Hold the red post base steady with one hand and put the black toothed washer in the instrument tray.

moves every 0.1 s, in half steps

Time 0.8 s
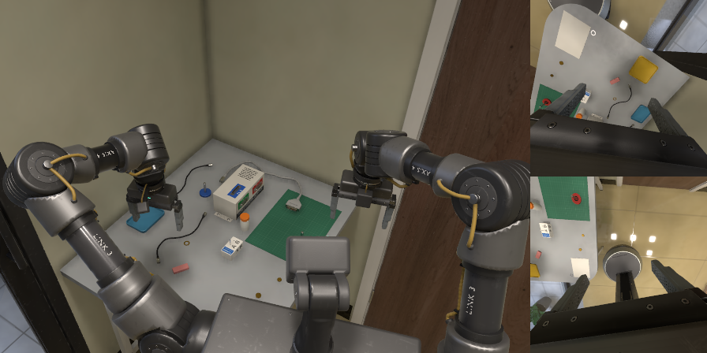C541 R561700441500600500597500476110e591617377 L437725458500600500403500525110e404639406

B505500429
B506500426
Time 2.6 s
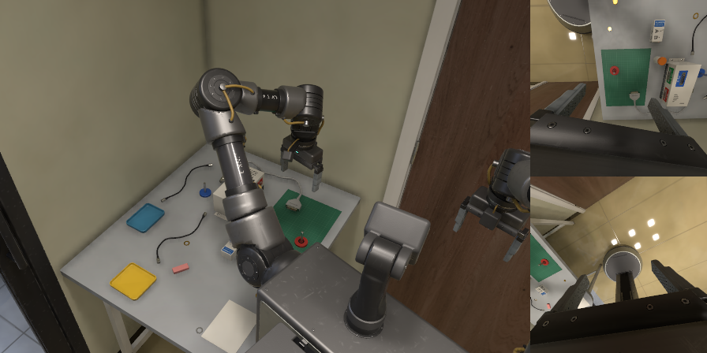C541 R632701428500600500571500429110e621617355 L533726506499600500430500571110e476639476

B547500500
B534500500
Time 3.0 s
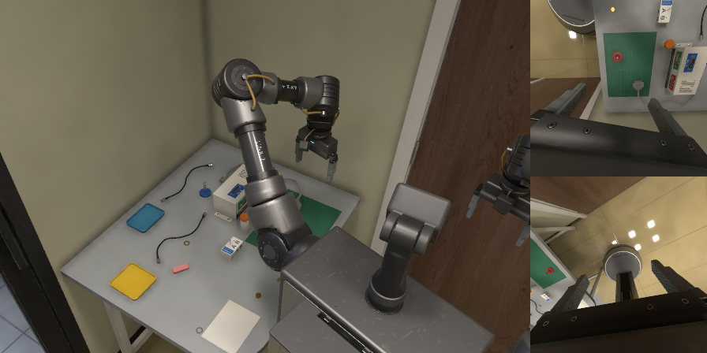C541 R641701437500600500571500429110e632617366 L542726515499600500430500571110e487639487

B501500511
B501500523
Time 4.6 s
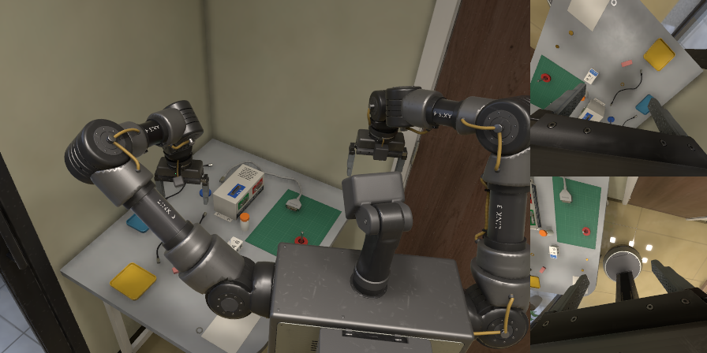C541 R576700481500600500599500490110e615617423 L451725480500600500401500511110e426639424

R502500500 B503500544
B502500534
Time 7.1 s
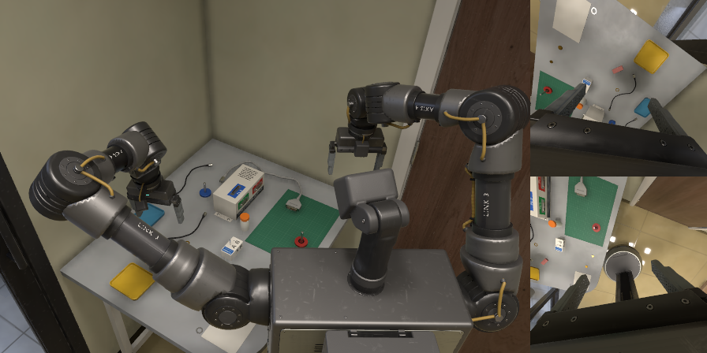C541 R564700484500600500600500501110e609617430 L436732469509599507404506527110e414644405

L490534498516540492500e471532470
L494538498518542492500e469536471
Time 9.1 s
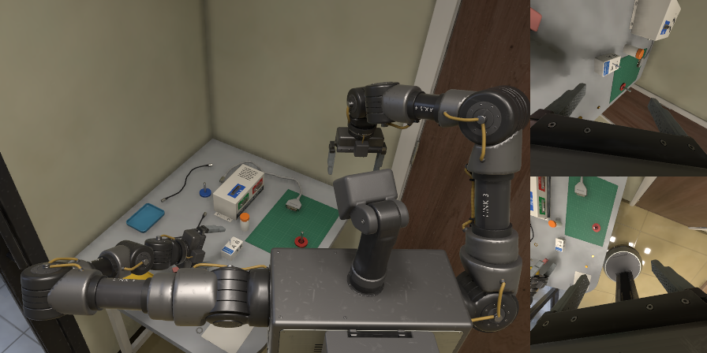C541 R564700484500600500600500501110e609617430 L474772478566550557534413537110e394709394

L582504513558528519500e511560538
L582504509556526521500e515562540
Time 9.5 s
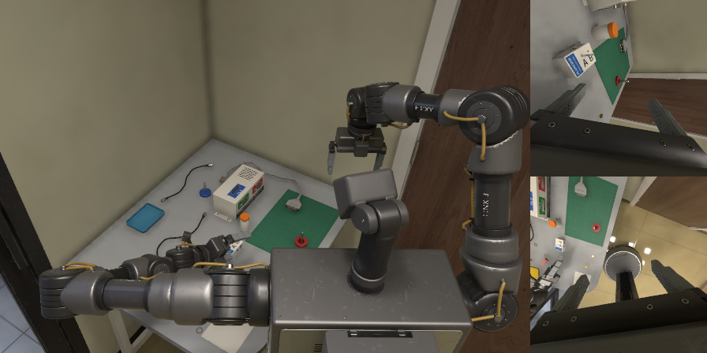C541 R564700484500600500600500501110e609617430 L491773481570536561550414493110e397722402

L572496501550518523500e521546546
L570496499546516523500e523542548
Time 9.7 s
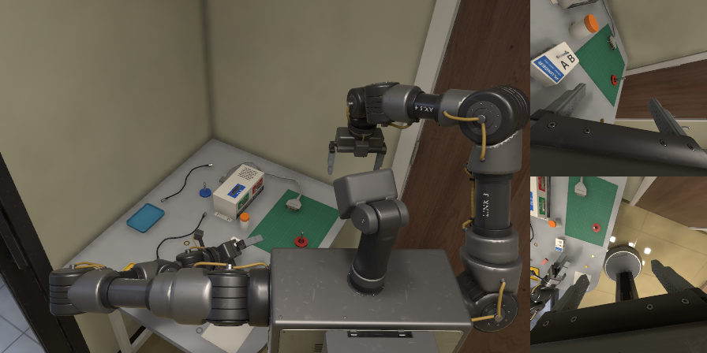C541 R564700484500600500600500501110e609617430 L498773481572531563556421474110e399727407

L566496497544516525500e523536548
L560496495542514525500e525532546
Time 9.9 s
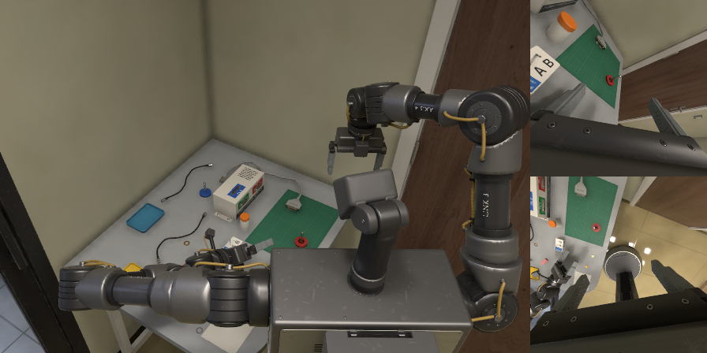C541 R564700484500600500600500501110e609617430 L505772481573527563561432459110e401730412

L556498493540514525500e525526546
L552498493536512525500e525522546
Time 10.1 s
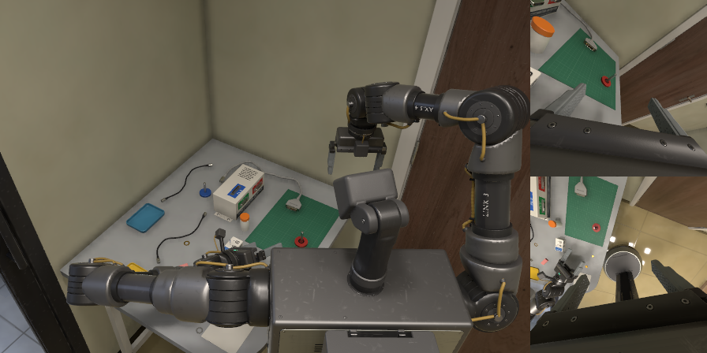C541 R564700484500600500600500501110e609616430 L511772480573524563564444447110e404733417

L546498491534512523500e525520542
L542498491530512523500e523516538
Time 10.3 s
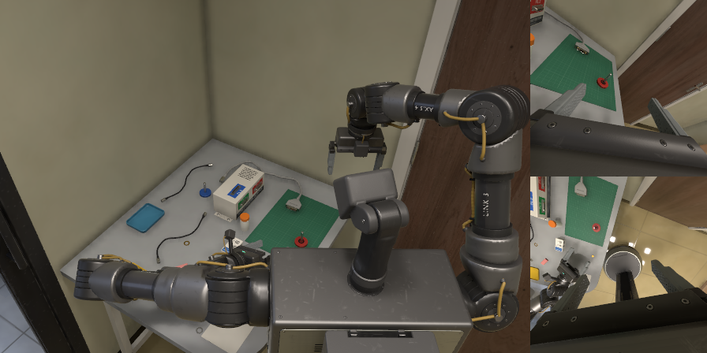C541 R564700484500600500600500501110e609617430 L516772479574523563566458438110e407735422

L536500491528510522500e521512536
L534500491526510522500e523508538
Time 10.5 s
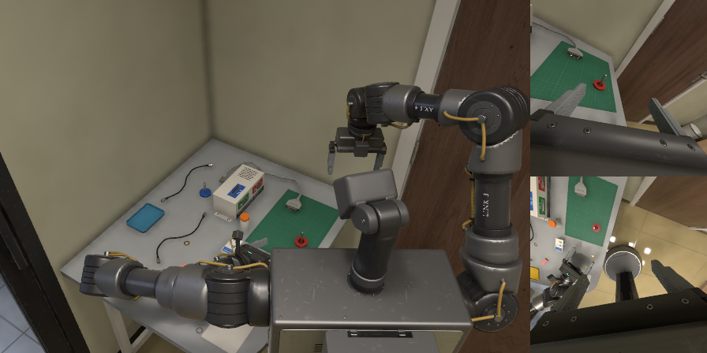C541 R564700484500600500600500501110e609617430 L520772478575523562566470432110e409737425

L528500492524508520500e521506534
L524500492520508518500e518506528
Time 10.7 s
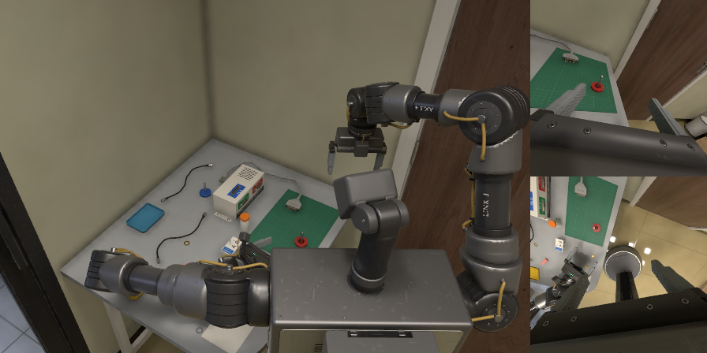C541 R564700484500600500600500501110e609617430 L523772478575522562566481427110e411737429

L522502492518506516500e516508524
L518500494514506514500e514504520
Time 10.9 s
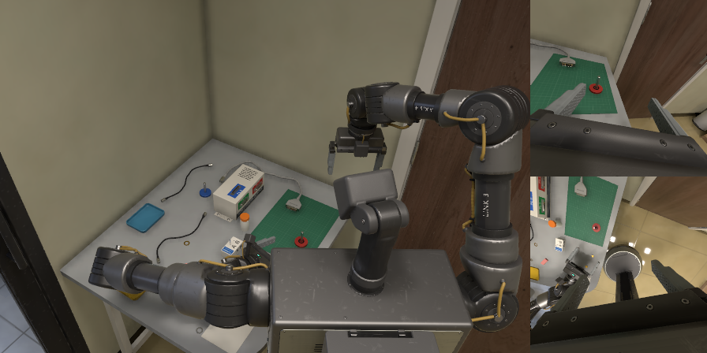C541 R564700484500600500600500501110e609617430 L525772477575523562565490425110e413738431

L514500494512504510500e510500518
L510500496508504508500
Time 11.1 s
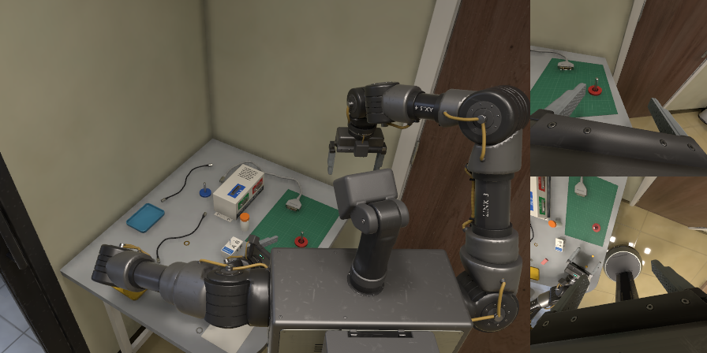C541 R564700484500600500600500501110e609617430 L526772476575523562564496423110e414738433

L508502496506504506500
L504500500504502504500
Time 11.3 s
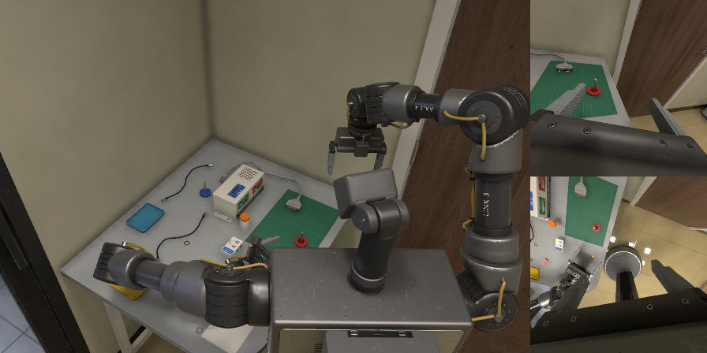C541 R564700484500600500600500501110e609616430 L527772476576523561563499422110e414738434

hold
hold
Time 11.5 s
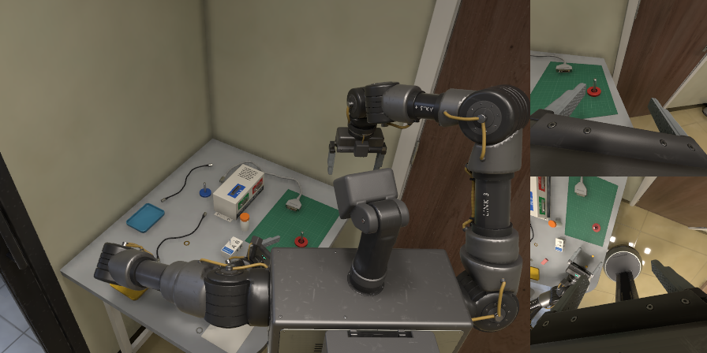C541 R564700484500600500600500501110e609616430 L528772476576523561563500422110e415738434

R496510504498504502465 L500500502500500500465
R490524508498510502500 L500502508
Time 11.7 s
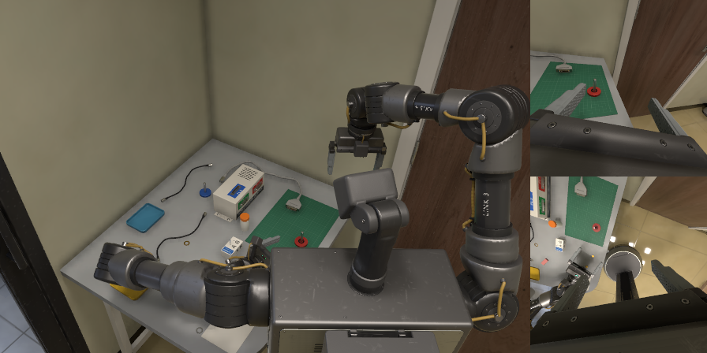C541 R564701485500600500600500500108e609617431 L528772476576523561563500422110e415738434

R484540516496516504500 L500504514
R478552522496522504500 L498504516
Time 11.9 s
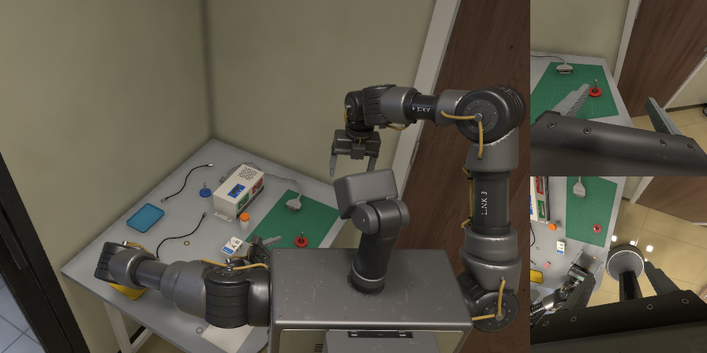C541 R562705486499600499600501495079e609619435 L528772477576523561563500422092e415738435

R470568529494528506500 L498506518
R465582531494534506500 L498506524
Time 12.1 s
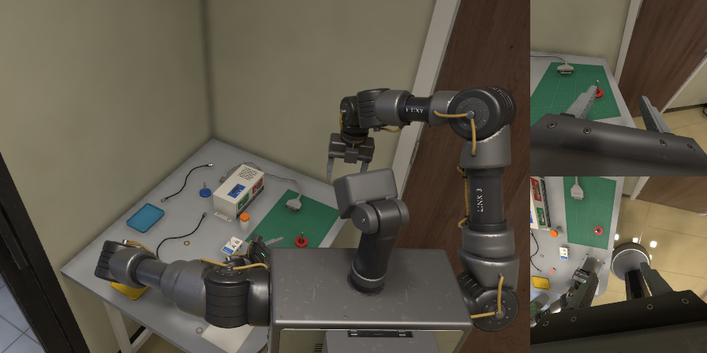C541 R559712489497600497599503485075e608623441 L527773479576523561563500422075e415737436

R461594535492538506500 L500508528
R459600539490542506500 L501510530e508490520
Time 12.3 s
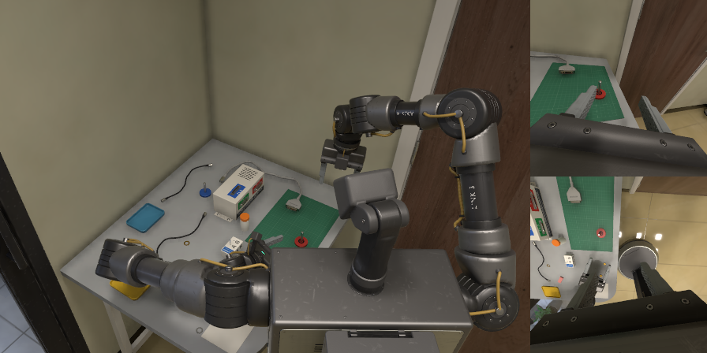C541 R556719491495600495597504475075e606629449 L527773481576523561563500422075e415737437

R459602539490542508500 L501512532
R461604539490542508500e491596582 L499514536
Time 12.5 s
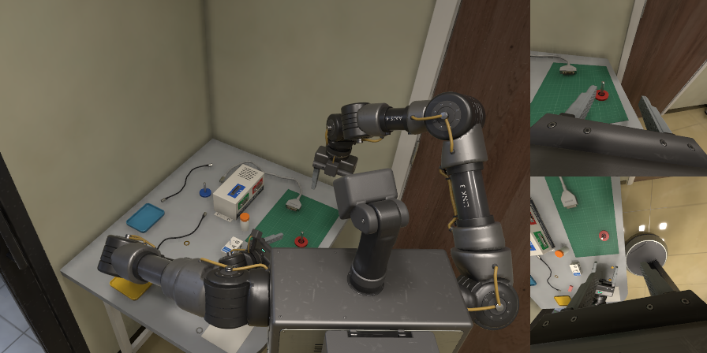C541 R552729495492599492592505460075e604638458 L527775484576523561563500422075e416736439

R465604535488542506500e491600576 L499516534
R467608531488542504500e493610572 L501518532
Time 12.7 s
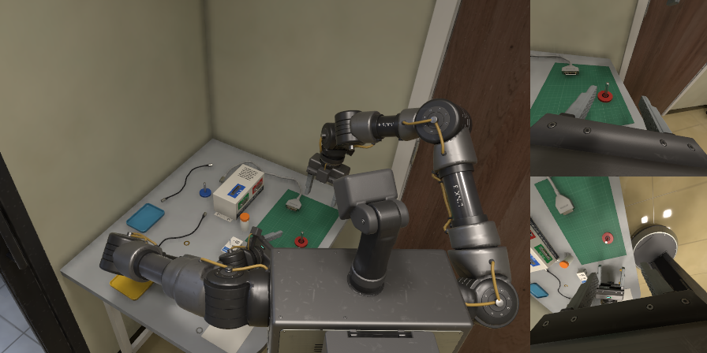C541 R548740499488599490584505447075e603649466 L527776488576523561563500422075e417735440

R470608527488542504500 L500518528
R474610522486540504500 L500518524
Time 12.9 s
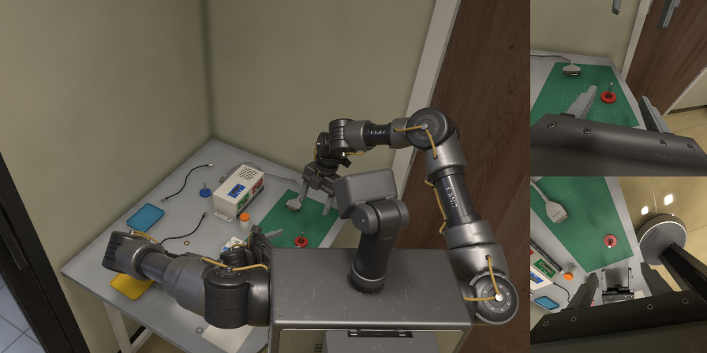C541 R544751502485598487575503434075e602660473 L527778492576523561563500422075e418736442

R480604518490528504500 L500518518
R484596510494514506500 L500518514
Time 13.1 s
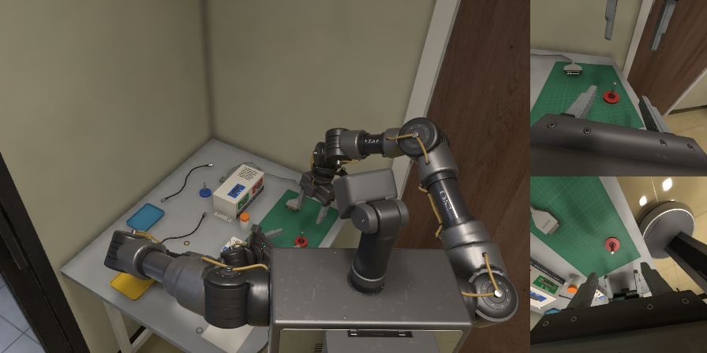C541 R541766505481597484564500423075e600670477 L527781494576523561563500422075e419736443

R490580506e498576522 L500516508
R496566504498500502500e498564516 L500514506
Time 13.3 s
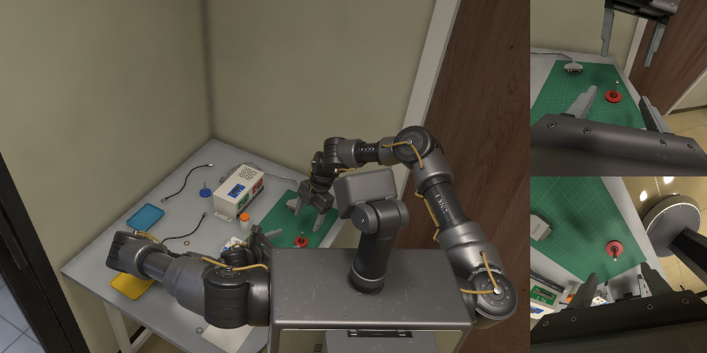C541 R540773506479596483563500422075e600678479 L527782495576523561563500422075e420737443

R498548502 L500512502
R500532500 L498510500
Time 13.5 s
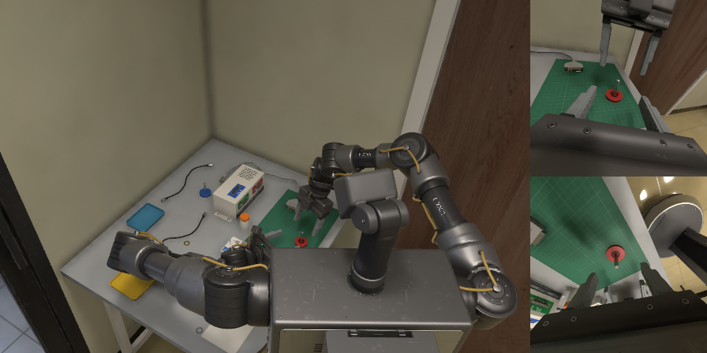C541 R540780506479596482563499422075e599683480 L527784496576523561563500422075e420738443

R500516500
hold
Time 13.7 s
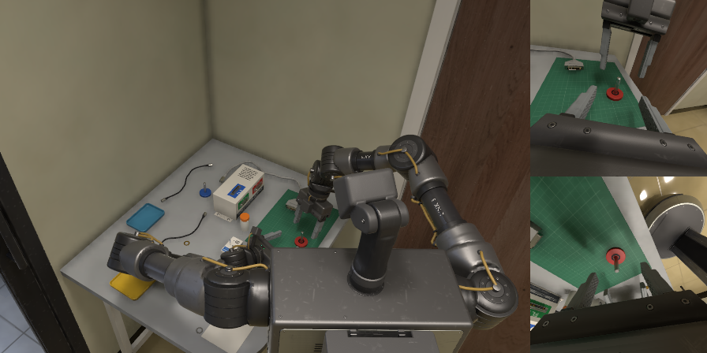C541 R540782506479596482563499422075e599685480 L527785496576523561563500422075e421738443

hold
hold
R498510500500500500479 L506502504500500500460
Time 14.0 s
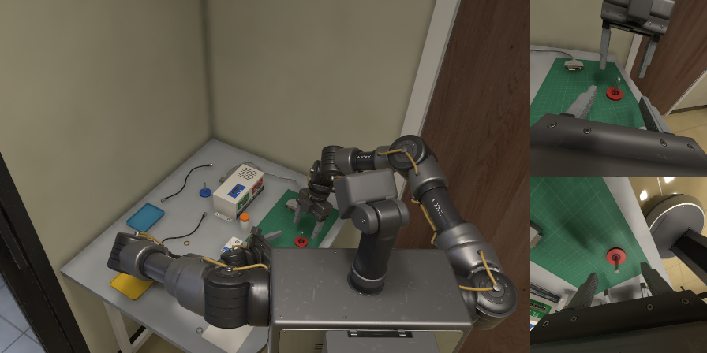C541 R540782506479596482563500422075e599685480 L527785496576523561563500422075e421738443

R496524498e498526504 L510504510500500500460
R492542496e496542506 L514508514500500500460
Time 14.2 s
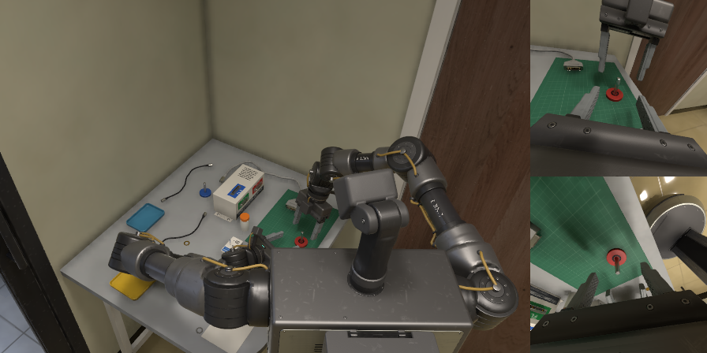C541 R540783506479596482563500422075e599687481 L528785496576523561563500422065e422739444

R492550496e492546504 L516510518500500500460
R492548496 L518510518500500500473
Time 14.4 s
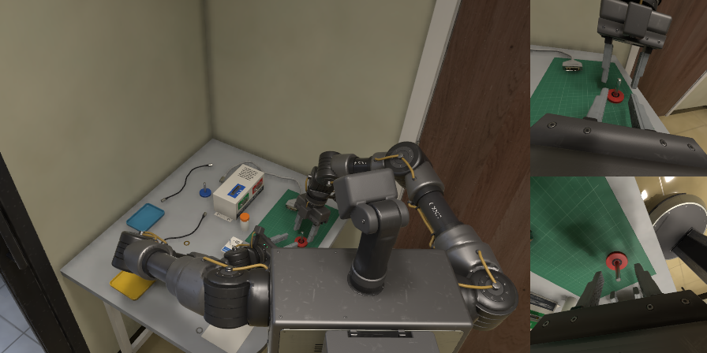C541 R539788506479596482563500422055e598692481 L529786498576523561563500422037e423740445

R494540496 L516508516
R494528498 L512506512
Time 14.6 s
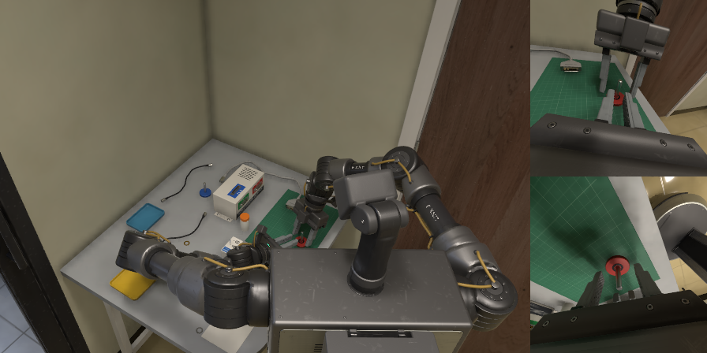C541 R538794505479596482563499422054e596695481 L531787500576523561563500422017e425741447

R496520496 L510506508
R498510498
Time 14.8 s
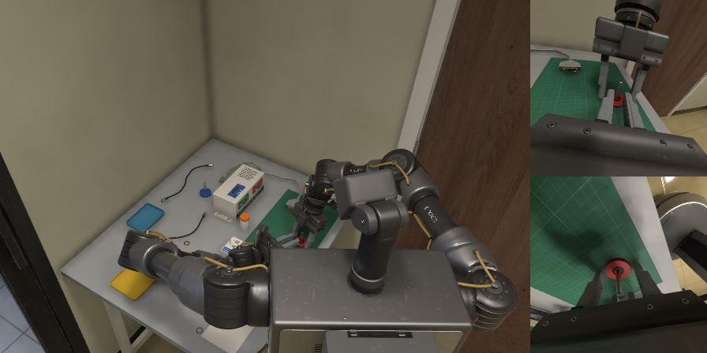C541 R537796505479596482563499422054e596697481 L532788501576523561563500422017e426741447

hold
hold
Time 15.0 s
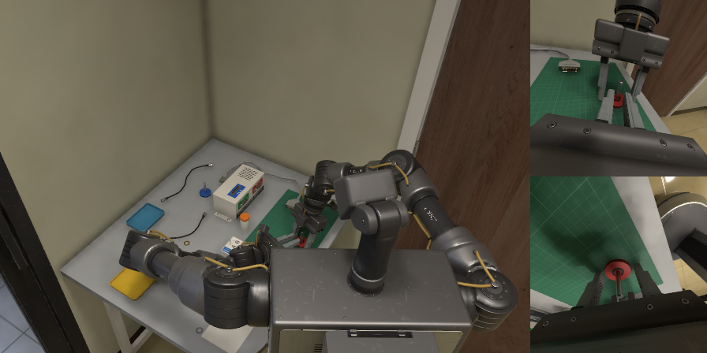C541 R537797505479596482563500422054e595697481 L533788501576523561563500422017e426741448

R500500500500500500460
R500500500500500500460
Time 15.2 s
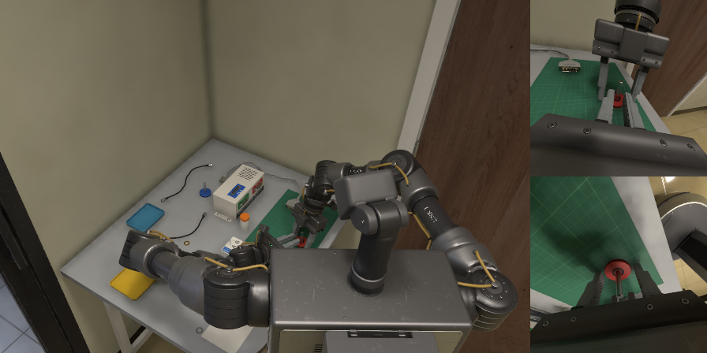C541 R537797505479596482563500422049e595697481 L533788501576523561563500422017e426741448

R500500500500500500460
R502500500500500500460
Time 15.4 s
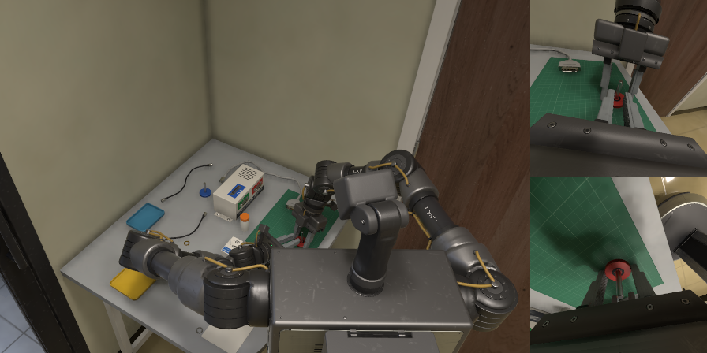C541 R537797505479596482563500422043e595697481 L533788501576523561563500422017e426741448

R502498500500500502490
R500496500498500504490
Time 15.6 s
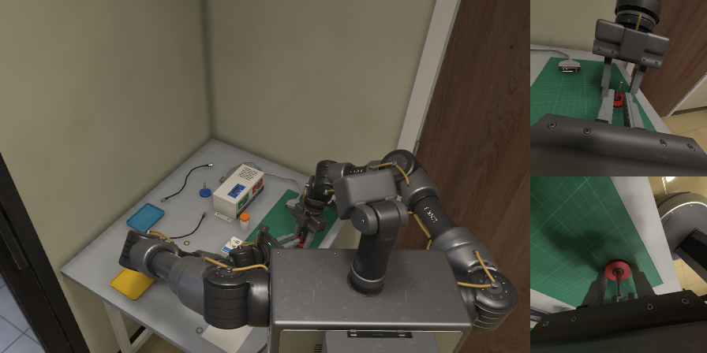C541 R537797505478596482563500422043e596697481 L533788501576523561563500422017e426741448

R500494500494500508490
R500490500488500514500
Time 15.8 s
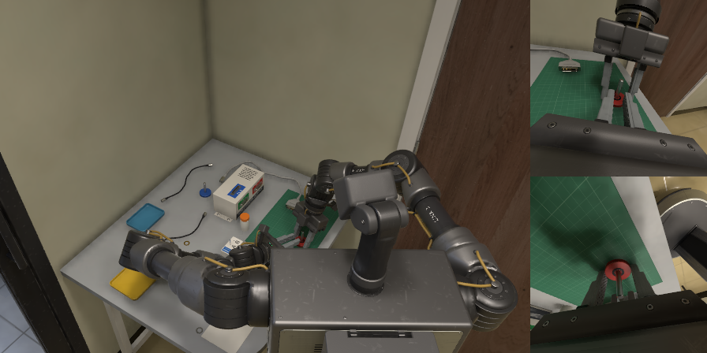C541 R537796505476595481563500422043e597698481 L533788501576523561563500422017e426741448

R500488500486500518500
R500488500488500516500
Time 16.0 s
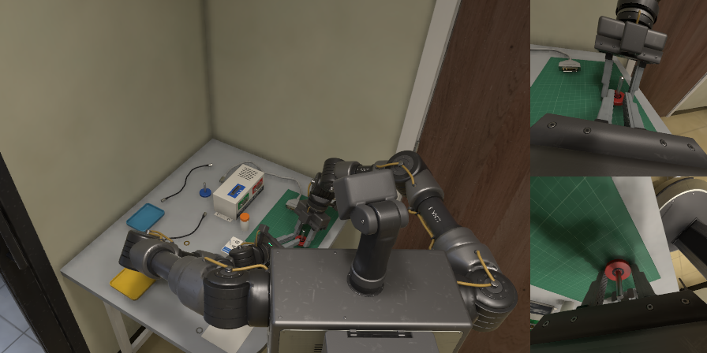C541 R537795505469592475563500422043e600699482 L533788501576523561563500422017e426741448

R500488500490500512500
R500492500494500508500
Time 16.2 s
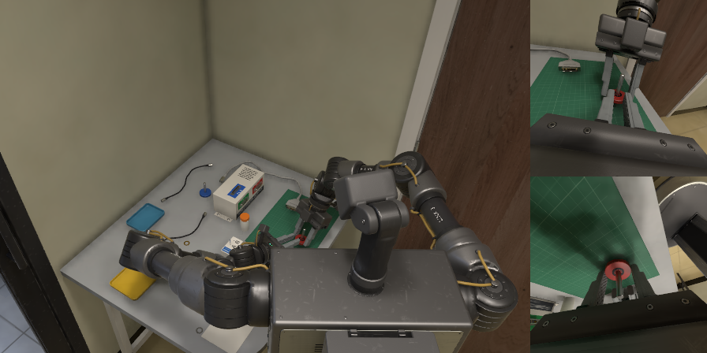C541 R537794505465590472563500422043e603700482 L533788501576523561563500422017e426741448

hold
hold
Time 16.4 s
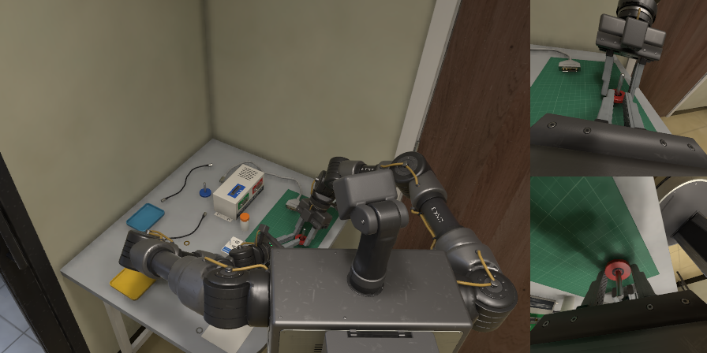C541 R537794505464589472563501422043e603700483 L533788501576523561563500422017e426741448

hold
L510502506
L520506514
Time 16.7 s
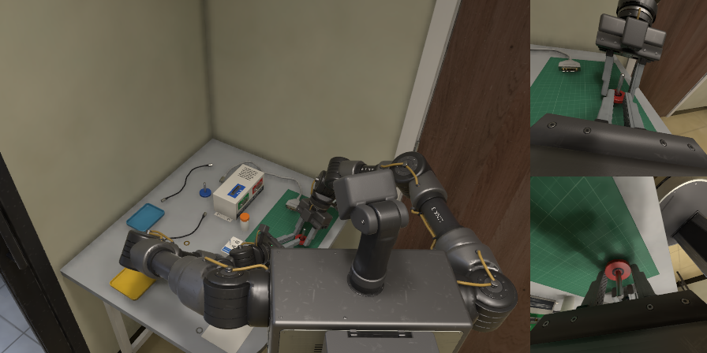C541 R537794505464589472563501422043e603700483 L533788502576523561563500422017e427741448

L526508522
L528508524
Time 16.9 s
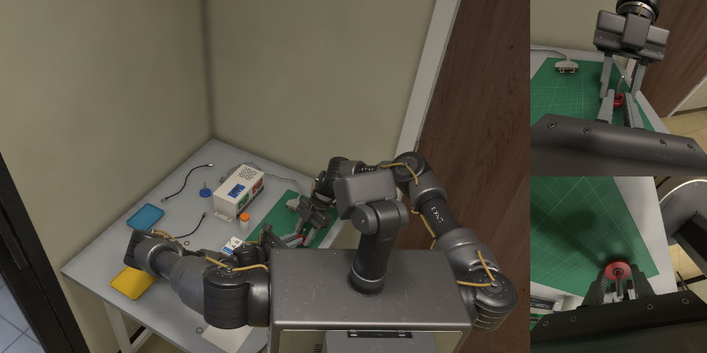C541 R537794505465589472563501422043e603700483 L536789504576523561563500422017e429743450

L526506520e528502522
L520504514500498500505
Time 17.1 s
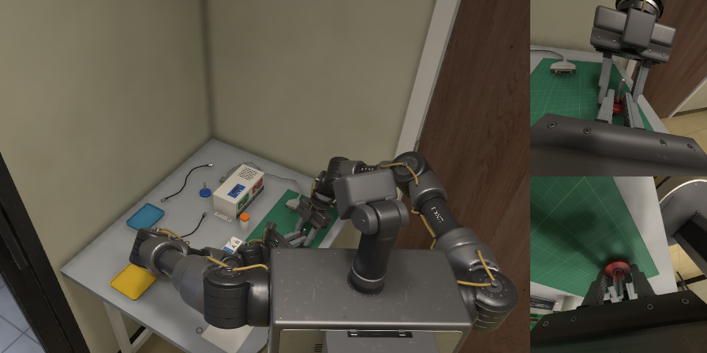C541 R537794505465589472563501422043e603700483 L538789506576523561563500422017e432743452

L510502510
L504504504
